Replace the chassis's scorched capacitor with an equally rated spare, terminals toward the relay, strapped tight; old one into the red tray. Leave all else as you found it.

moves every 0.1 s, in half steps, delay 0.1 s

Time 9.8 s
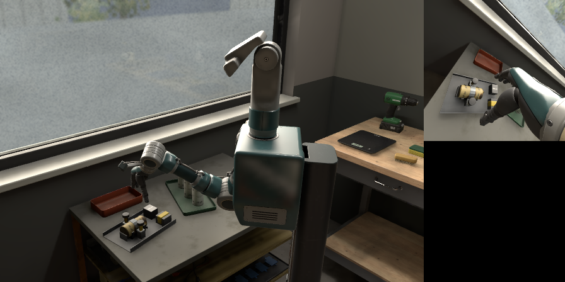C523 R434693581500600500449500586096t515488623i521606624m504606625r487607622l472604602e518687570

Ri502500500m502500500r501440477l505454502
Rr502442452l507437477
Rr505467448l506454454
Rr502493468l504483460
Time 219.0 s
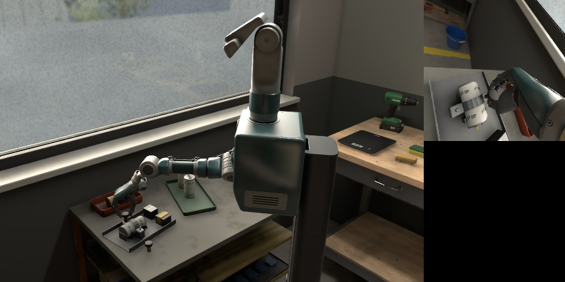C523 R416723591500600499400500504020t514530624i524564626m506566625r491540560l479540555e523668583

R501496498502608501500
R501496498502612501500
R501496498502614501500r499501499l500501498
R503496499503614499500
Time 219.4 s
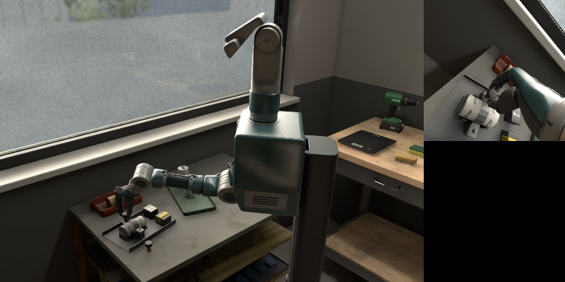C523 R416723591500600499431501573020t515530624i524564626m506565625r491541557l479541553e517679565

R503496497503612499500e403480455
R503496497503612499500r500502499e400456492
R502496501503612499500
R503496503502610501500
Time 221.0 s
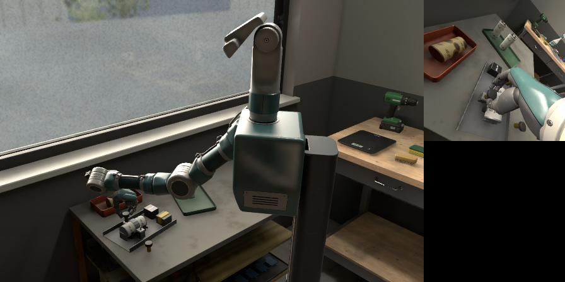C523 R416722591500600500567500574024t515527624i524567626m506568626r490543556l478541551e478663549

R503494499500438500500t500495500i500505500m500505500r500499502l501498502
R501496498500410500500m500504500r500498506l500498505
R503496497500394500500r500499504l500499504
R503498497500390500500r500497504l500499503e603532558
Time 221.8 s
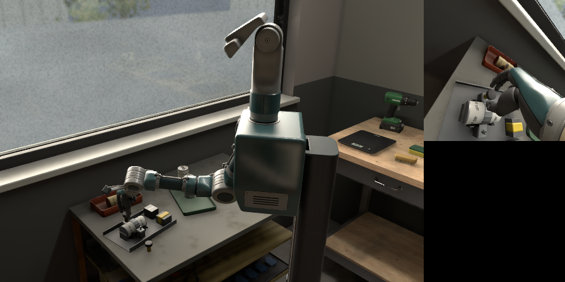C523 R417722591501600500441501580034t515522624i524572626m507572626r490539564l478539557e513677566

R502498501498394499500l500500502
R502498501497398501500l500500502
R501498503497404501500
R501496503497412501500
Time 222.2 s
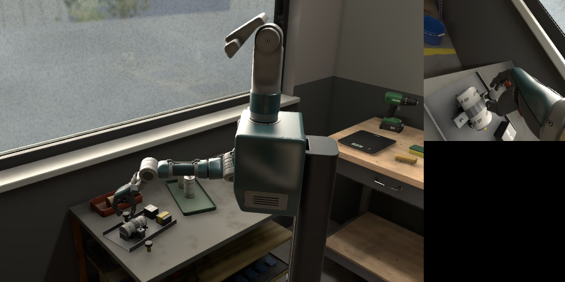C523 R417722591501600501401501514034t515522624i524572626m507572626r490540566l478539559e523667585

R501494504498418499500
R501496504498420499500
R499498504496418499500
R499498502498414499500
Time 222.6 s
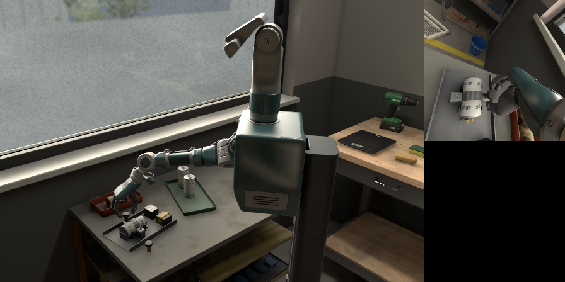C523 R417722592501600501411501454034t515522624i524572626m507571626r490540566l479539560e518658593

R501500498497410501500
R501502498498406499500
R501500498500432500500
R501496496500470500500
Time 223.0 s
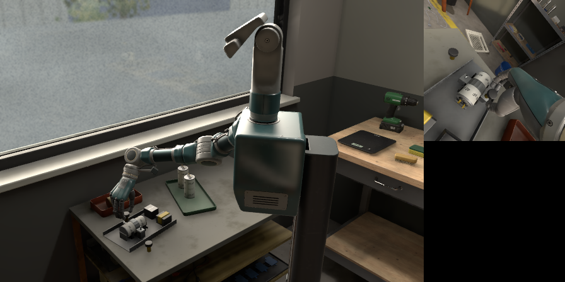C523 R416723592500600500458500409034t515522624i524572626m507571626r490540566l479539560e499653588

hold
hold
hold
hold
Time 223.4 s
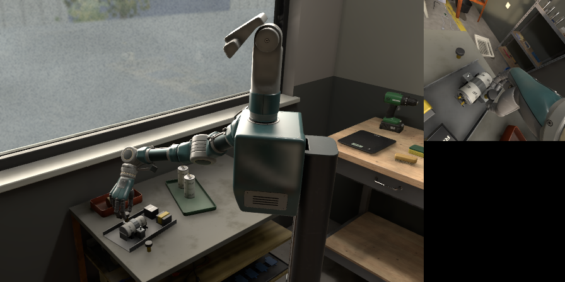C523 R416722592500600500465500406034t515522624i524572626m507571626r490540566l479539560e494651587

hold
R501500496
hold
hold
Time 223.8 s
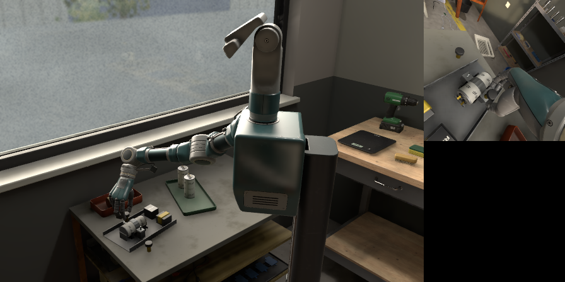C523 R416723592500600500464500407034t515522624i524572626m507571626r490540566l479539560e493651586

R503496497500508500500i500498500m500498500
R505496497502518501500t500506501i500492500m500492500
R505498497502534501500t500511501i500487500m500487500
R503498497499550502500t500512500i500493500m500494499
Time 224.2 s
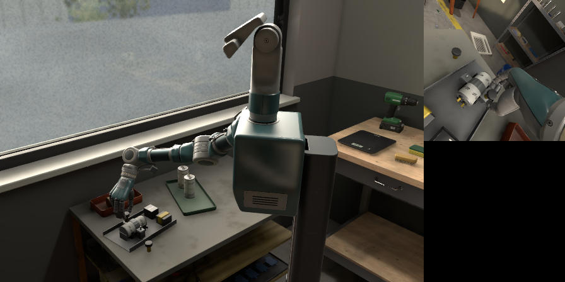C523 R416723592501600501456501410027t515525625i524567626m507567626r490540566l479539560e496652587

R503500499501572503500t500503499i499499499m500499499e576518524
R503500497502588501500t501507497i499497498m499495497l500500499
R503498497499590502500t501511496i498492498m499491497r500500497l501500498e574518513
R501498496499584502500t502515496i499490498m499489497l501500497
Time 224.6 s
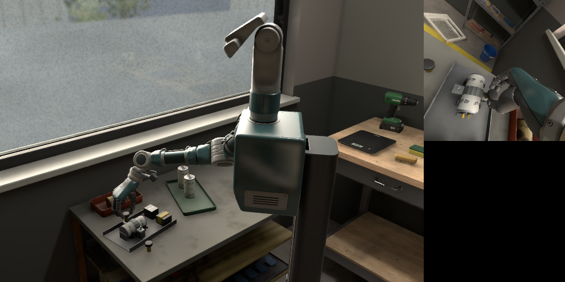C523 R417723592501600500415501448021t515529624i524565625m506565626r490540566l478539559e512656592

R501498496501580503500m500490496r500500497
R502498494501580503500r500500497l501500497
R502498494502582501500t502515496r500500497e516544461
R500498494502588501500r500500497l500501498
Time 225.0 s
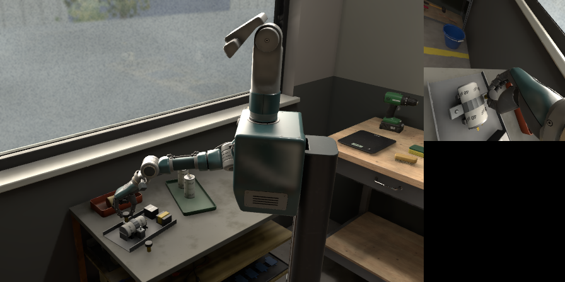C523 R417723592500600500400500505019t515529624i525563626m506564626r490540562l479539556e522660592

R499498496502598501500r500500497l500500498
R499498496502608501500
R501498496502612501500t503515496r500501498l500501498
R501498496502614501500
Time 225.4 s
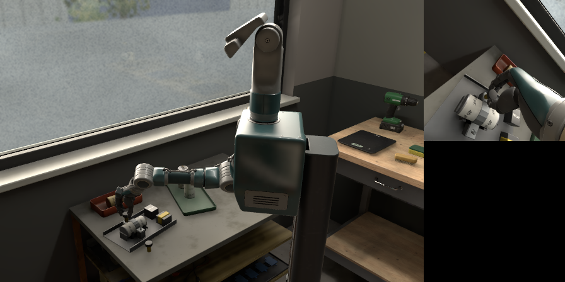C523 R417723591500600499430500571019t514529624i525563626m507564626r491540559l479539553e520673577

R501498496502614501500e406508420
R499498496502614501500r499501499l500501499
R499498497501612498500
R499496496501612498500
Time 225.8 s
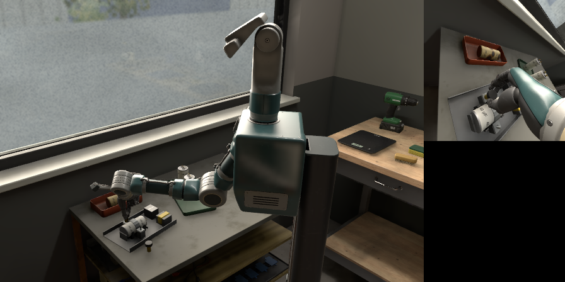C523 R416723591499600500507500600019t514529624i525562626m507564626r490541557l479541552e502676559

R501498496501608498500t504515496m499491497r500501499l500501499
R501498496500596500500
R502496494501560498500
R502496492
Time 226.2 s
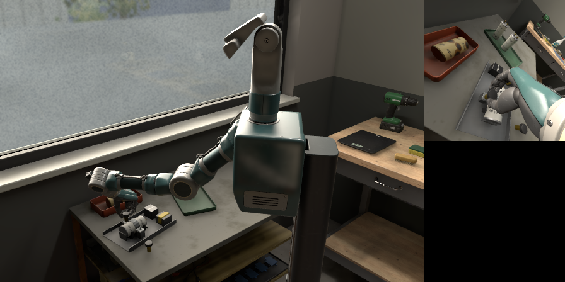C523 R416723592499600500572501570019t515529624i525562626m506564626r490542556l478542551e480664550

hold
hold
hold
hold
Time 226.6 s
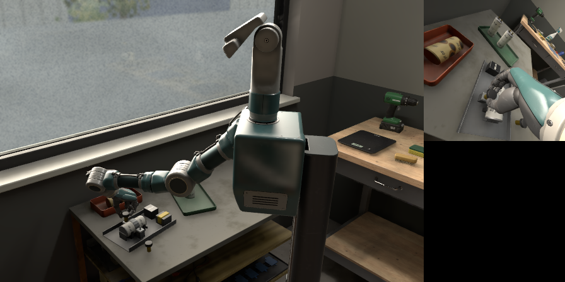C523 R416723592500600500574500567019t516529625i525563626m506563626r490542556l478542551e476661550

R499498496t500508498i499496498m500496498
R497498497500496500500t499500500i500499500m500499500
R499496496500488500500t500499500i500501500m500501500
R501494496500478500500t500498500i500501500m500501500
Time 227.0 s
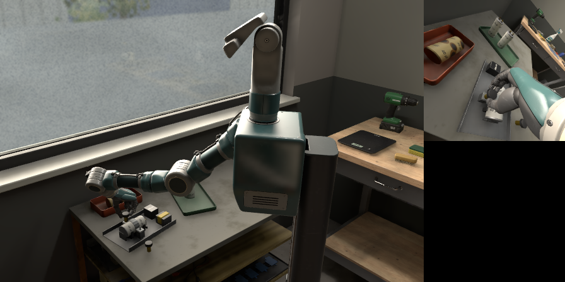C523 R416723591500600500573499569021t516528625i525565626m506565626r490542556l478542551e476660550

R501494498500466500500t500497500i500501500m500501500
R501494498500454500500t500497500i500502500m500502500
R503494499500428500500t500493500i499508499m500507499r500500503l500498503e573550523
R503494497500402500500t499496500i499506499m500507498r500499504l500499503
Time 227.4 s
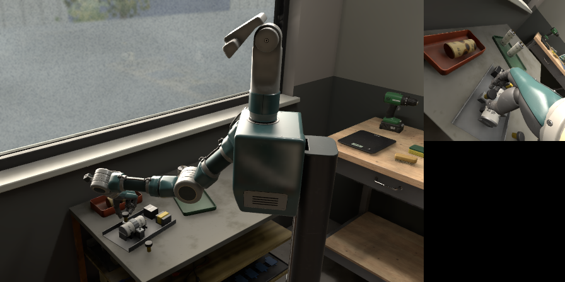C523 R415722591500600500549500587027t516525625i525567626m506568627r490542556l478542551e483667550

R505498497498390499500r500497505l501498506
R503498497499388497500m500501500r500499505l500500503e602524563
R501498496500388500500m500499500r500500504l500500503
R501500498500390500500r500501503l500500502
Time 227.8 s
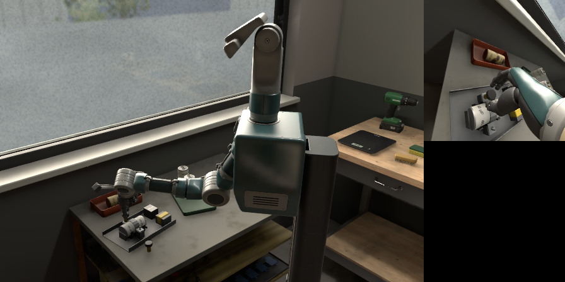C523 R416722591501600500470500595036t515521625i524572625m506573625r490540563l478540556e505676561

R503500499498390499500r500500502e572470590
R503498499498390499500r500500502
R502496501497396501500l501500501
R501496503497404501500r500500501
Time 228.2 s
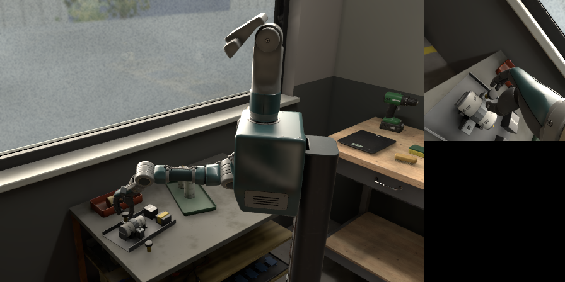C523 R416722591501600501410501543036t515521625i524572625m506572625r490540565l478540558e521671579

R501498504498412499500l500499501
R501496504498418499500l500499501
R501496504498422499500
R500496506498422499500
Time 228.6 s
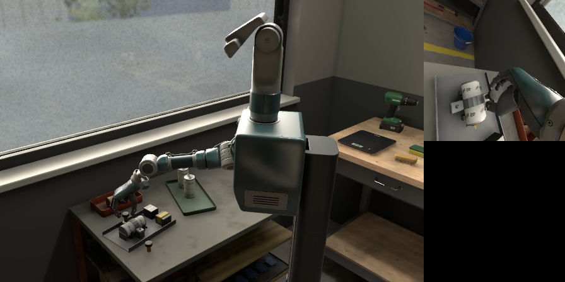C523 R416722591501600501402501478036t515521625i524572625m506572625r490540566l479539559e521659592

R501498504498418499500
R500498500497414501500
R501500498498410499500
R501502498498410499500
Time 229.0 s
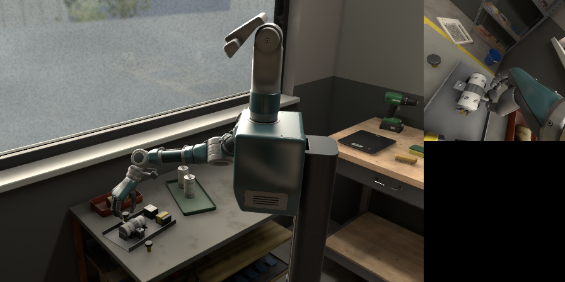C523 R416723592500600500433501426036t515521625i524572625m506572625r490540566l479539560e509655592

R501500496498438499500
R501496496500474500500
hold
hold
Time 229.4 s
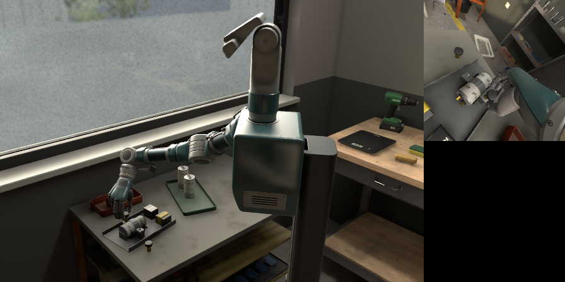C523 R416723592500600500465500406036t515521625i524572625m506572625r490540566l479539560e493651586

hold
hold
R501498496500508500500t500505500i500496500m501496500
R503498497502518501500t500511500i500490500m501491500
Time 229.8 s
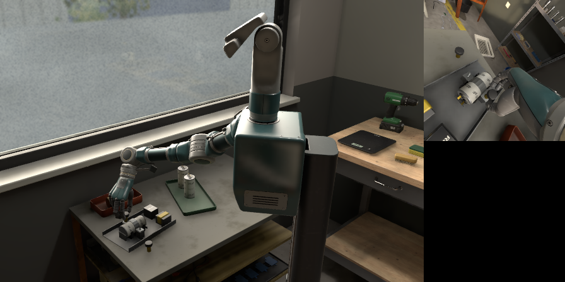C523 R416723592500600500464500407036t515522625i524572625m506572625r490540566l479539560e493651586

R504498499502534501500t500512500i500488500m500489500
R505498497500552500500t500503499i500497500m500498500
R503498497499570502500t501505498i499500499m500500499r500500499l500500499
R503500497501584503500t502510496i498498498m500497497r500500497l501500497e582514526
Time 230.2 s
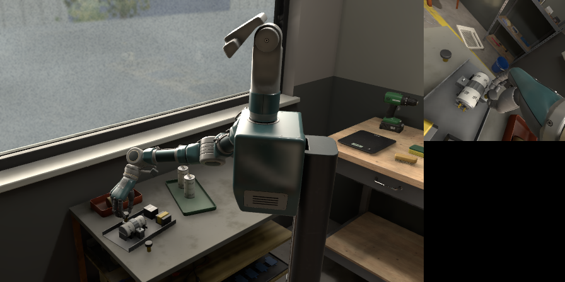C523 R416723592501600500437501422022t514528625i524565626m507566626r490540566l479539560e502654590

R501498496501588503500t502513496i499495498m499494497e574512519
R502498494501582503500r500500497l501501497
R500496494499578502500i499493498m500493498r500500497l501500497
R500496494499578502500r500500497l500500498e528524486
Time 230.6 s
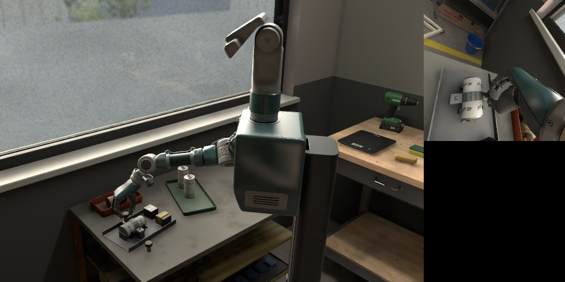C523 R416723592501600501404501473020t515531624i524566625m506566624r490540563l479540556e518657594

R500496494499578502500r500500497l500500498
R500496494499582502500t502512497i499494499r500500497l500500498
R499496496502594501500
R499496496502606501500r500501498l500501498
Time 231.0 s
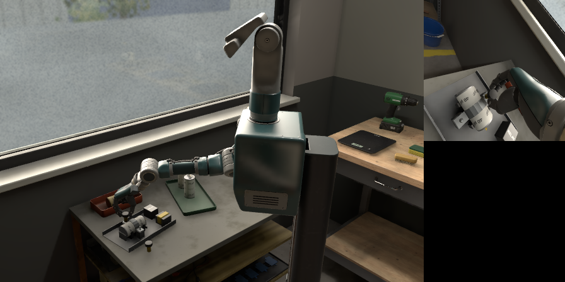C523 R416723592500600499406500533020t514530624i524565625m507566625r490540559l479539553e523664588

R499496496502612501500
R501496496502612501500
R501496498500612500500r499501499l500501499
R501496498500614500500e400496425
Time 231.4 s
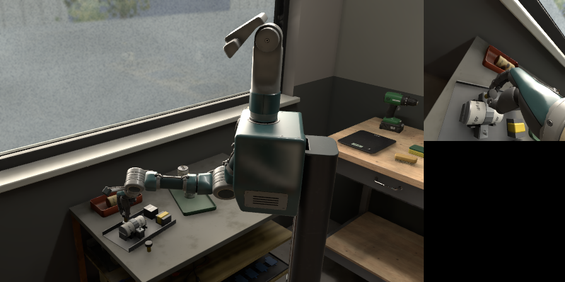C523 R416723591499600500459500591020t515530624i524565625m507566625r491541557l479541552e514675570

R501498496500614500500
R503498497501612498500r500501499l500501500
R503496497501610498500
R503498497501604498500
